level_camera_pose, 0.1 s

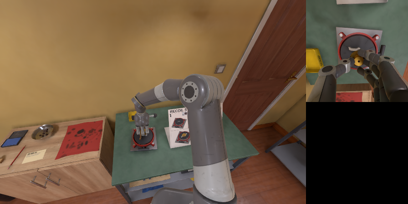R -74 728 515, 0 100 0, 9 0 -100, 22, tips 0 -18 175, 30 10 175, 0 27 180, -30 12 175. Base. Camera 851, 0 66 75, 100 0 0
R481682379500600500509500400022t500500500i500500500m500500500r500500500 B500500500

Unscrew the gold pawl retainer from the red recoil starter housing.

R481682379500600500509500400007t500508497i500501501m500482494r500501501
